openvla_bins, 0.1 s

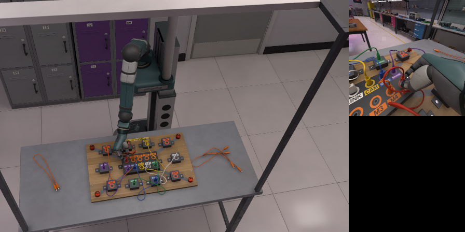R -272 231 2087, 32 84 43, -70 52 -49, 0, tips 14 35 124, 17 56 125, 7 45 63. Base. Camera 1846, 10 -63 -77

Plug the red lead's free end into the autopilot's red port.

128 128 128 128 128 128 0 128 128 128 128 128 128 128 128 128 128 128 128
